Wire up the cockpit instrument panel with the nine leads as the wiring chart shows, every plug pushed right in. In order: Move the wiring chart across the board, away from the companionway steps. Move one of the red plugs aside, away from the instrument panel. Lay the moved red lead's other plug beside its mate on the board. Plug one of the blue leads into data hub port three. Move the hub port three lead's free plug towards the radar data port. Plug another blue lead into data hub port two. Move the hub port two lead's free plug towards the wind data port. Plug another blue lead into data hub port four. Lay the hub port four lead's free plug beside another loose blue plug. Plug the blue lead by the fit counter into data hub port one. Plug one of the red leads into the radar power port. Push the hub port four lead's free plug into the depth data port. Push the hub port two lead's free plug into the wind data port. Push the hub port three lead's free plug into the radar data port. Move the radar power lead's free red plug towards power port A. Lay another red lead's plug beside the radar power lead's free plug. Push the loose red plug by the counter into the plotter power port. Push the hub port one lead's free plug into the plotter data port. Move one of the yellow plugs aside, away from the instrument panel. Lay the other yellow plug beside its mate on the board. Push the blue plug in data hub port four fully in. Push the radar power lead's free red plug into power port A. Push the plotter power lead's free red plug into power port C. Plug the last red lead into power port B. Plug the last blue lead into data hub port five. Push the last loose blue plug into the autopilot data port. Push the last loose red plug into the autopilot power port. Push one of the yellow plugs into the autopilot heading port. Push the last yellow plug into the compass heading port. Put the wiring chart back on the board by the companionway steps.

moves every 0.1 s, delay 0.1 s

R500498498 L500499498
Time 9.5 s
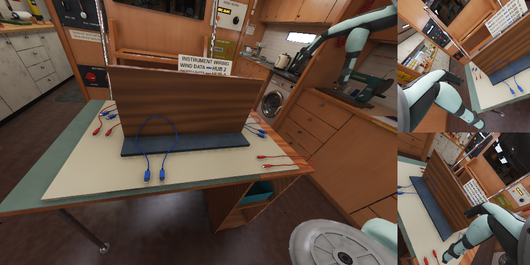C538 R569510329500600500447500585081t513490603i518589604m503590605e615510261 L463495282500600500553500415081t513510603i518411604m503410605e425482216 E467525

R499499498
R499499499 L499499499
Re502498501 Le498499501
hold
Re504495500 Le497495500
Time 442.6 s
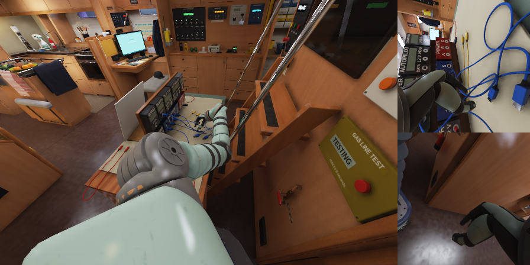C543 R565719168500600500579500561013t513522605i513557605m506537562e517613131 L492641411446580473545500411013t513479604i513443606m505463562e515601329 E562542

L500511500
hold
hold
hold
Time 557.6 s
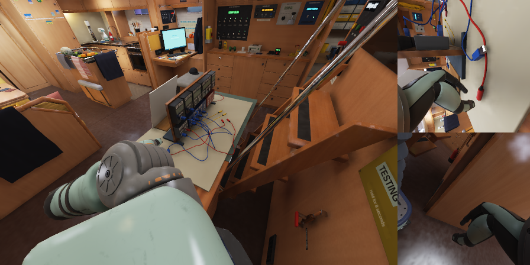C543 R566719168500600500579500561013t513522605i513557605m506537562e518613131 L428649382445574538444500417011t513477605i513445605m505463563e408592285 E562542

hold
hold
L500498500
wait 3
L501504500
L501509499500501500500
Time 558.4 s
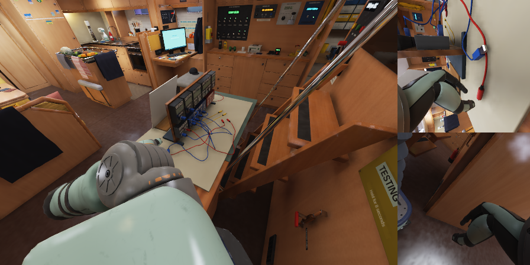C543 R566719168500600500579500561013t513522605i513557605m506537562e518613131 L428648382445574538444500417011t513477605i513445605m505463563e408592285 E562542

L501512499
L501513500500501500500
L501511500
L501508499
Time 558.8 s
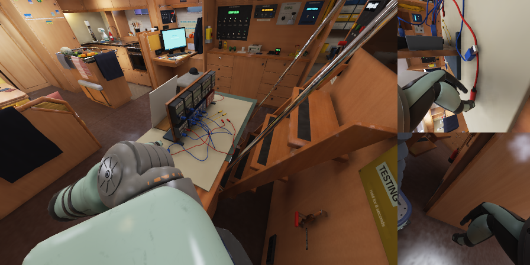C543 R566719168500600500579500561013t513522605i513557605m506537562e518613131 L428654382445574538442500418011t513477605i513445605m505463563e409595285 E562542

hold
L501500500
Lt501497500i500501501
Lt501494500i500503501
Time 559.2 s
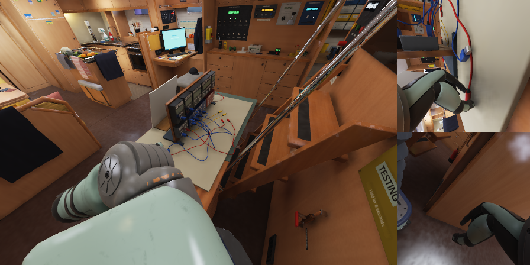C543 R566719168500600500579500561013t513522605i513557605m506537562e518613132 L428656382445574538442500418010t512477604i513444605m505463563e410596285 E562542

Li500504500
Lt500494500i500506500
L500500501500500500500t500495500i501507500
Lt501494500i501507500
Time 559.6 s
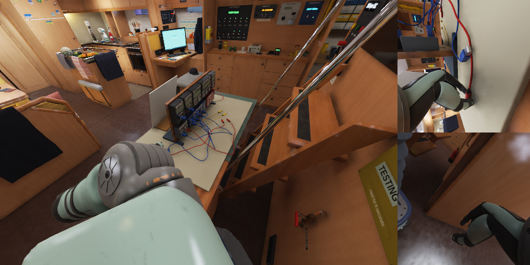C543 R566719168500600500579500561013t513522605i513557605m506537562e518613132 L428656382445574539442500418005t512472605i513446606m505463563e410596285 E562542

Lt500499500i501508499
Lt501495498i501508497m500500499
Lt501491497i502512496m501500497
Lt502488496i503514495
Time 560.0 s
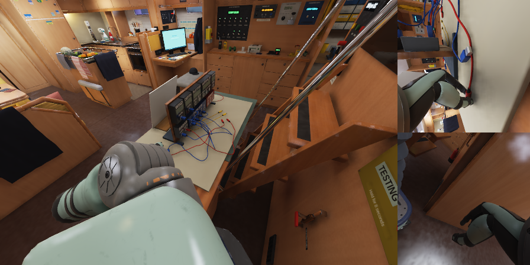C543 R566720168500600500579500561013t513522605i513557605m506537562e518613132 L428656382446574539442500418002t512470605i513448607m505463563e410596284 E562542

Lm500500497
Li502515495m500500497
Lt501489496i502515495
Lm500500497
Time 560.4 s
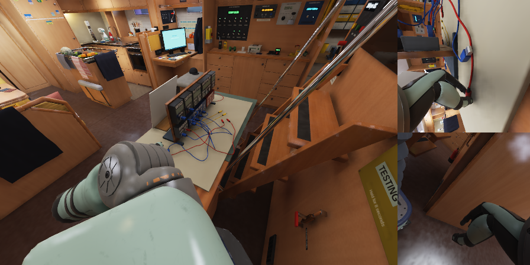C543 R566719168500600500579500561013t513522605i513557605m506537562e518613132 L428656382446574539442501418001t513469604i513448606m505463559e410596284 E562542

hold
hold
L500498500m500500498
L500494500
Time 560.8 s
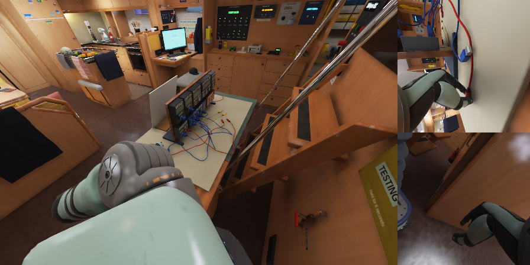C543 R566719168500600500579500561013t513522605i513557605m506537562e518613132 L428656382446574539442500418000t513469604i513449606m505463556e410596284 E562542

L500488501t501491497i502513496m500500498
L501483500t501494498i502509497m500500498
L501483500i501508498m500500499
L501486500i501507498m500500501
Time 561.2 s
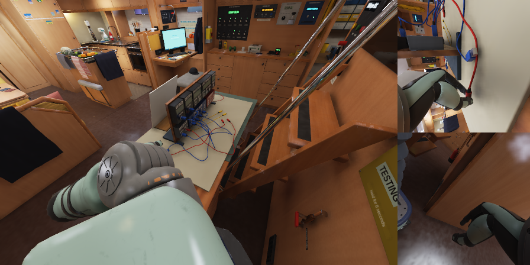C543 R566719168500600500579500561013t513522605i513557605m506537562e518613131 L428652382445574539442500418001t512470605i513450606m505463554e409593284 E562542

L501492500
Lm500500502
hold
hold
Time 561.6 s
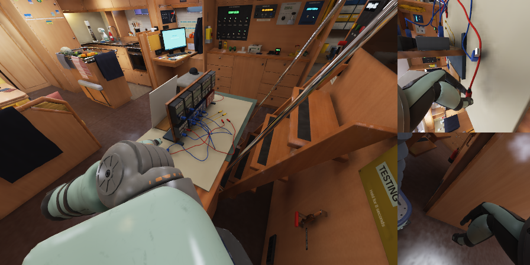C543 R566719168500600500579500561013t513522605i513557605m506537562e518613131 L428648382445574539442500418002t513471605i513450606m505463555e407591284 E562542

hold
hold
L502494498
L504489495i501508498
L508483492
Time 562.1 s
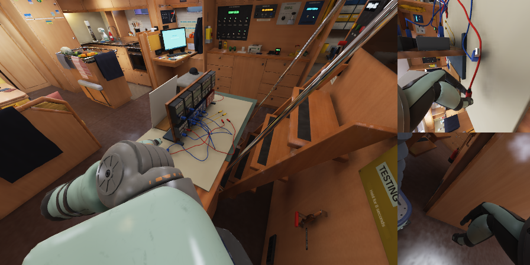C543 R566719168500600500579500561013t513522605i513557605m506537562e518613131 L428648381445574539442500418002t513471605i513450606m505463556e407591284 E562542

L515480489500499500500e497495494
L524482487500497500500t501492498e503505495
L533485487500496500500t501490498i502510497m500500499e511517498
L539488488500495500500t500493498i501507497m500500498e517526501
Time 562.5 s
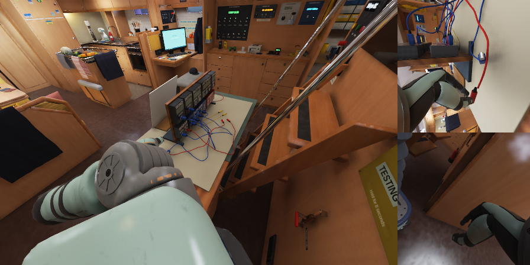C543 R566719168500600500579500561013t513522605i513557605m506537562e518613132 L434640377445574538444500417000t513467604i514454605m505463556e407590282 E562542

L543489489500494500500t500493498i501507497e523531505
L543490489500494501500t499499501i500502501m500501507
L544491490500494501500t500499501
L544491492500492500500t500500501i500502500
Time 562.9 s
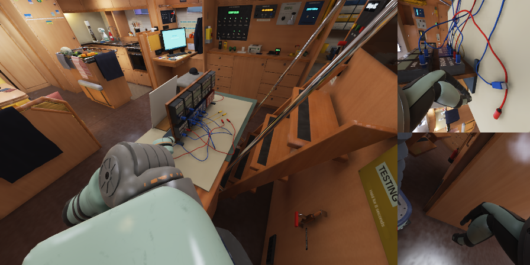C543 R566720168500600500579500561013t513522605i513557605m506537562e518613132 L452636371442574533451500413000t513465604i514456605m506463556e416604283 E562542

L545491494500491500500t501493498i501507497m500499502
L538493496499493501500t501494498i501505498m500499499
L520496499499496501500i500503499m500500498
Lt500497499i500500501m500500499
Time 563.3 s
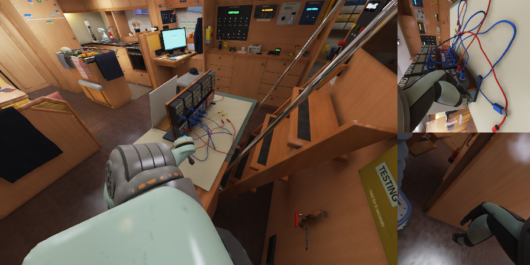C543 R566720168500600500579500561013t513522605i513557605m506537562e518613132 L468633368439574527460501408000t512466605i514458605m506464562e436619287 E562542

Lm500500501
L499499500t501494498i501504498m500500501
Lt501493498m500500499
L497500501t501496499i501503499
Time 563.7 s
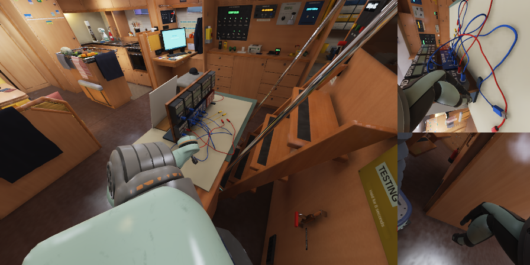C543 R566720168500600500579500561013t513522605i513557605m506537562e518613132 L471632368438574525462500407000t512466605i514456605m506463561e438621288 E562542

L490501502500502500500t500503500i499496501m499500500
L478503504500503500500t500511500i499489501m500500502
L466504505500504500500t500512500i498488500
L458507506500506500500
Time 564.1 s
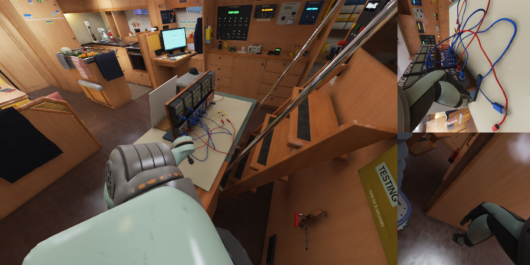C543 R566720168500600500579500561013t513522605i513557605m506537562e517613132 L465633369438574527460500408000t513468605i514453606m505463561e432617286 E562542

L455510506500506500500
L455513506500505499500e463462487
L457516506500505499500e470465489
L463518505500504500500e481475491
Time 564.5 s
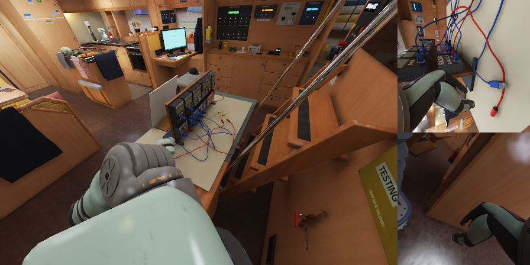C543 R566720168500600500579500561013t513522605i513557605m506537562e518613132 L447638372441574531453500412011t513477605i513444606m506463562e415602281 E562542

L471519505e490486494
L481516504500501500500
L490512503
L496507502500501500500
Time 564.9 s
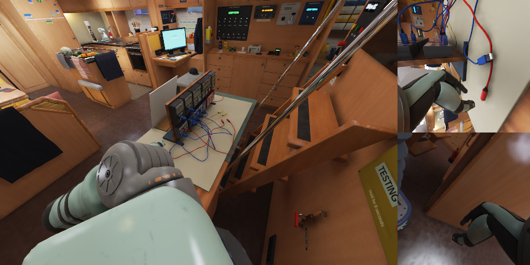C543 R566720168500600500579500561013t513522605i513557605m506537562e518614132 L433647374442574533450500414011t513477605i512444606m506463562e410595279 E562542

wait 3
L501499500
hold
hold
L502505500
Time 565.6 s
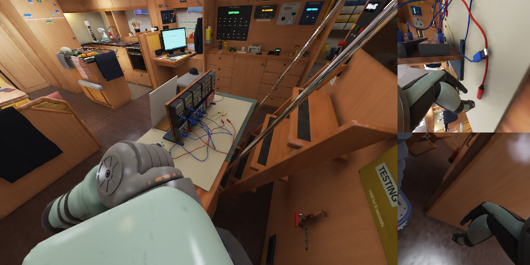C543 R566720168500600500579500561013t513522605i513557605m506537562e518614132 L432649374443574534449500414011t513477605i512444606m506463562e410595279 E562542

L502511500
L502514500500501500500
L502515500
L502512500
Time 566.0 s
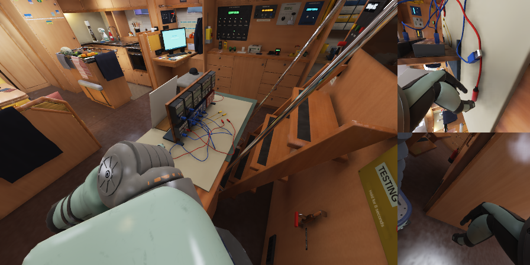C543 R566720168500600500579500561013t513522605i513557605m506537562e518614132 L432653374443575534449500414011t513477605i512444606m506463562e411597279 E562542

L501507500
L501503500
hold
Lt501500500
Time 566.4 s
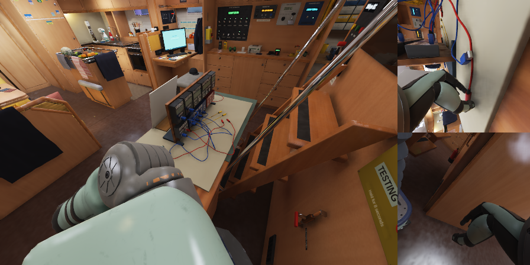C543 R566720168500600500579500561013t513522605i513557605m506537562e518614132 L432657374443574535448500414011t512477605i512443606m506463562e413599279 E562542

Lt501494500i501506500
hold
Li501507500
Lt501494500i501509499
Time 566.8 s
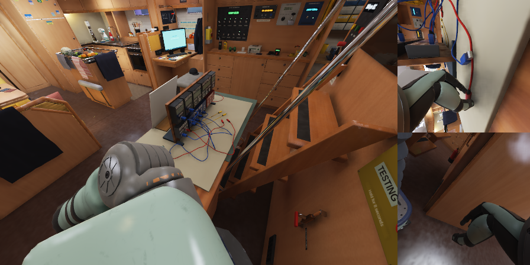C543 R566720168500600500579500561013t513522605i513557605m506537562e518614132 L432656375443574535448500414008t512474605i512444606m506463562e413600279 E562542

Lt501495500i502510499
Lt501495500i502511499
Lt501499499i502512498
Lt501496499i502509498
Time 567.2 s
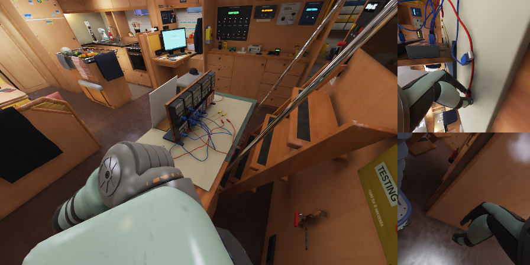C543 R566720168500600500579500561013t513522605i513557605m506537562e518614132 L432656375443574535448501414002t512470605i512447607m506463562e413600279 E562542

Lt501492497i502513496m500500499
Lt502488496i503516494m500500497
Lt501488496i503518494
Lm500500497
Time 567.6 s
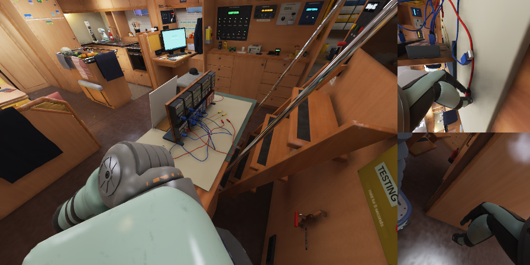C543 R566720168500600500579500561013t513522605i513557605m506537562e518614132 L433656375443574535448501415000t513468604i512447607m506463560e413600279 E562542

Lt501490497m500500497
hold
Lm500500497
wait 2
L499501500t501489496i504521493m500500498
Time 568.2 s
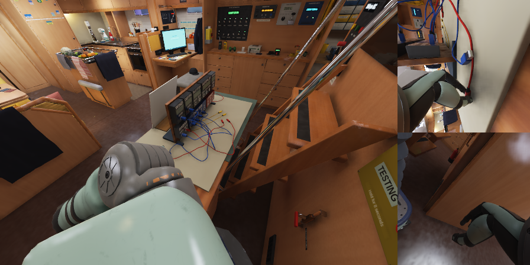C543 R566720168500600500579500561013t513522605i513557605m506537562e518614132 L433656375443574535448501415000t513467604i512447607m506463556e413600279 E562542

L499500500t501488496m500500498
L499497499m500500498
L499496496i502521492m500499498
L497494493t502487495
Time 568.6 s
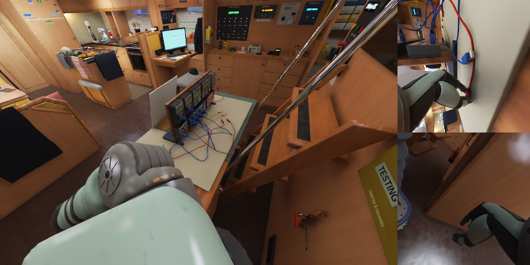C543 R566720168500600500579500561013t513522605i513557605m506537562e518614132 L432656375443574535448501414000t512467604i515447607m506463554e412599278 E562542

L496491491t503488496i501517494
L496488490t502491497i502511497
L498485491t502492497i502509497m500500501
L499481494t501490497i501509497
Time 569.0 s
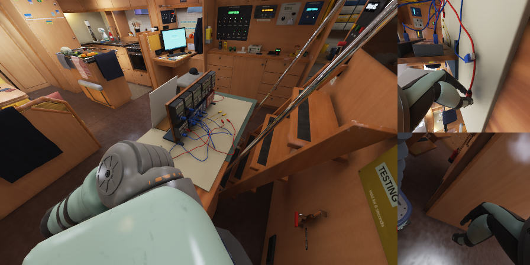C543 R566720168500600500579500561013t513522605i513557605m506537562e518614132 L431652371443575534448500414002t513470605i513450607m506462553e411596275 E562542

L501478496m500501502
L502481498t501490497
L502486499
L501492499
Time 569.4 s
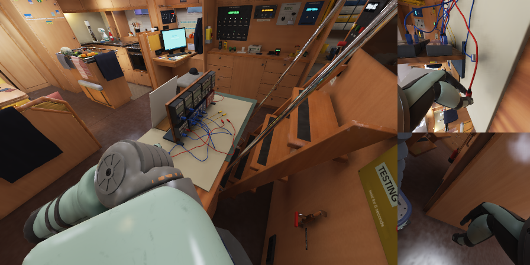C543 R566720168500600500579500561013t513522605i513557605m506537562e518614132 L430644368443575534448500414001t513470605i513449606m506463554e408591273 E562542

hold
hold
hold
hold
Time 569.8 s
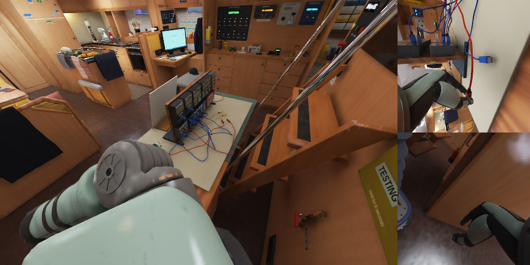C543 R566720168500600500579500561013t513522605i513557605m506537562e518614132 L431642368443575534448500414001t513470605i513449606m506463554e407590273 E562542

hold
hold
L505498501
L509497501
L514496501500499500500
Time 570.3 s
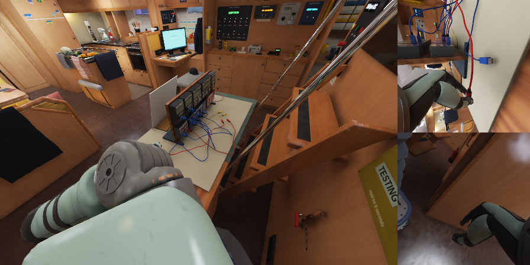C543 R566720168500600500579500561013t513522605i513557605m506537562e518614132 L432642368443575534448500414001t513470605i513449606m506463554e407591273 E562542

L519495501
L524493501500498501500t500492497e508515506
L528492501e511518510
L531492501500498500500e514520510
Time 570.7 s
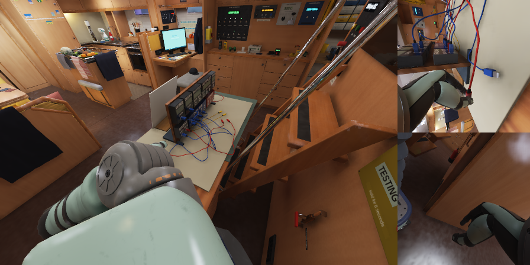C543 R566720168500600500579500561013t513522605i513557605m506537562e518614132 L439640368442574533450500413001t513470605i513449606m506463554e410595275 E562542

L531492501500498500500e517522511
L532492501500497500500e520524512
L532493500500497500500
L533492500500497500500
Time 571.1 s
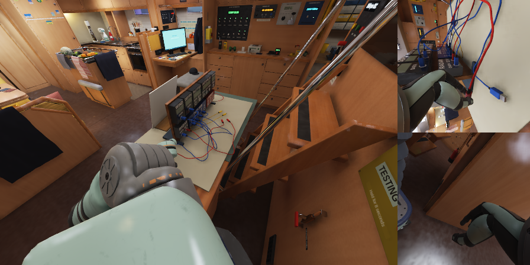C543 R566720168500600500579500561013t513522605i513557605m506537562e518613132 L454637368441574531453500412002t513470605i513450606m506463554e418605280 E562542

L533492500500496500500
L535492499500495500500
L536492498500495501500
L536492498500494501500
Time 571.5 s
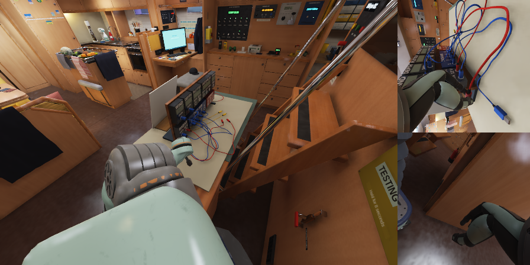C543 R566720168500600500579500561013t513522605i513557605m506537562e518613132 L468634368439574527459500409002t513470605i513450606m506463554e432617285 E562542

L536492499500494500500e543519513
L535491500500495500500e536512518
L533489501500496500500e535509519
L531486505500497500500e538508518
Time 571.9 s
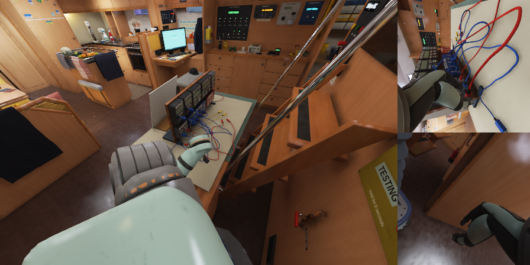C543 R566720168500600500579500561013t513522605i513557605m506537562e518614132 L483630367437574523467500406002t512470605i513450606m506463554e450625291 E562542

L529483508500498500500e540506518
L527479511e538502519
L525477514e536499521
L524475515500501500500e535496523
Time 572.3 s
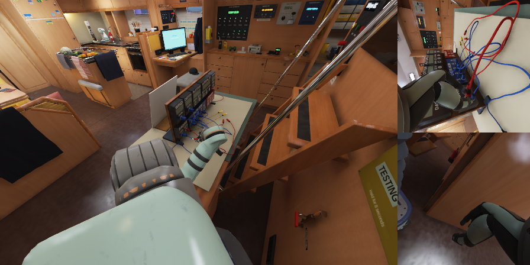C543 R566720168500600500579500561013t513522605i513557605m506537562e518613132 L496622371436574521469500405002t512470605i513450606m506463554e467628299 E562542

L524475516500502500500
L523476518500502500500
L522478520500502500500
L521480524501503500500
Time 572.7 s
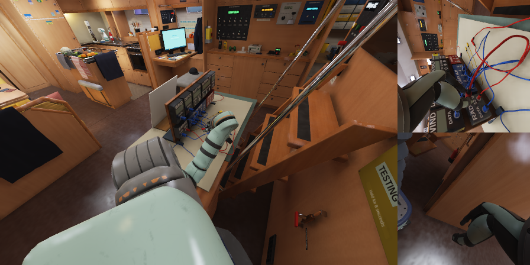C543 R565720168500600500579500561013t513522605i513557605m506537562e517613131 L506612378437574522467500406002t512470605i513450606m506463554e482625309 E562542

L519481527501503500500t501490498m500500501
L517483530500504500500t501489497i502511497
L517485532500505500500t501488496i502512496m500499499
L517486532501505500500t501487496i502513496
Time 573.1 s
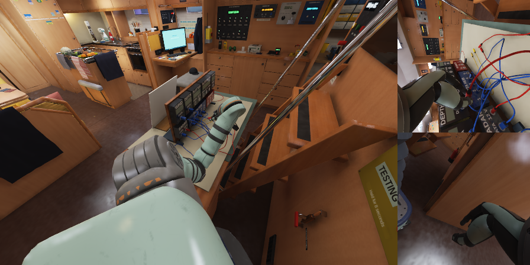C543 R565720168500600500579500561013t513522605i513557605m506537562e517613131 L514605389437574524464499407001t512470605i513450606m506463555e491618321 E562542

L516486533501505499500t501486495i502515495
L515488533501505499500t502485495i503516495m500500499
L513491533501504499500
L511496534501504499500
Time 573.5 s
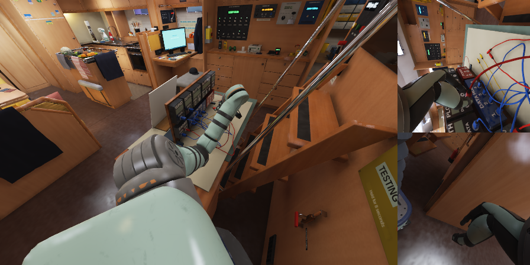C543 R565720168500600500579500561013t513522605i513557605m506537562e517613131 L522600405439574528457499410001t512470605i513450607m506462554e495610332 E562542

L508502535501504500500t502486495i502516494
L505508535500503500500
L502511535500502499500
L499513534501502499500
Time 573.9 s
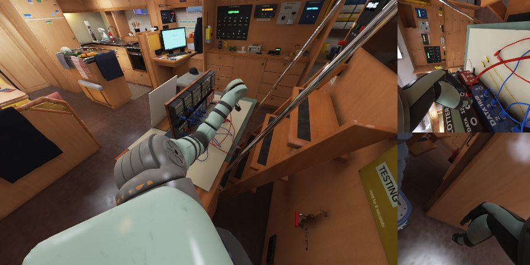C543 R565720168500600500579500561013t513522605i513557605m506537562e517613131 L526602421440574530454499411001t512470605i514450607m506462553e495600341 E562542

L496514533
L491513530501502500500
L486510526e487486511
L480507521501502499500
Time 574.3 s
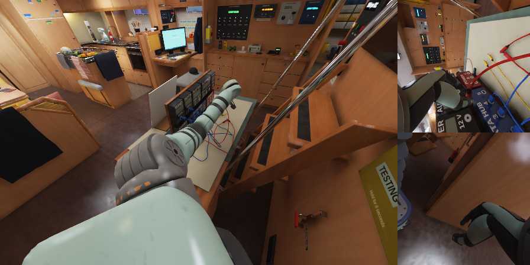C543 R565720168500600500579500561013t513522605i513557605m506537562e517613131 L523608435440573531453499412001t512470605i514450607m506462553e493593347 E562542

L476505518
L477504515t503487496i501513496m500500499
L478502512t503488496i501512496
L483500509t502492498i500508498
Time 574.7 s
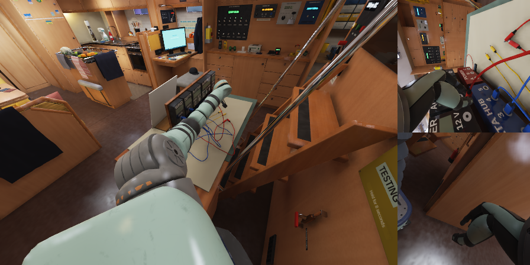C543 R566720168500600500579500561013t513522605i513557605m506537562e518613131 L514610443441574533452500412001t513470605i514450607m506462553e487589350 E562542

L487499506m500500501
L491499503i501509497m500500502
L495498502
hold
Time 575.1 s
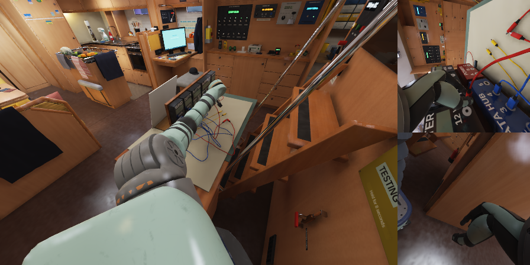C543 R566720168500600500579500561013t513522605i513557605m506537562e518613131 L509611446441574533451500413002t513470605i513450607m506462554e484588351 E562542

L499498499
hold
hold
hold
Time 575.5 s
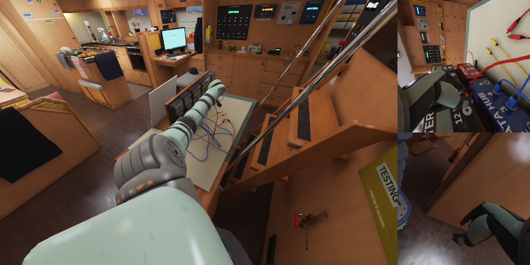C543 R566720168500600500579500561013t513522605i513557605m506537562e517613131 L509611446441574533451500413002t513470605i513450606m506462554e483588351 E562542

hold
hold
L499497498
hold
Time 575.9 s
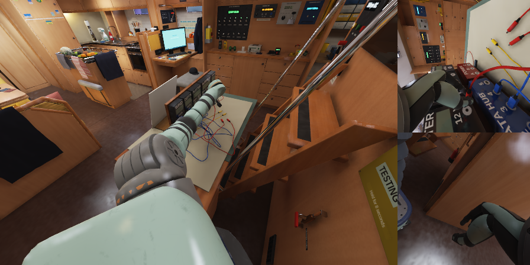C543 R566720168500600500579500561013t513522605i513557605m506537562e517613131 L509611446441574533451500413002t513470605i513450606m506462554e484588351 E562542

L500498498
hold
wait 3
L497497500500499499500t500490497i501508498m500501501
L494497502499499498500t501488496i502510497
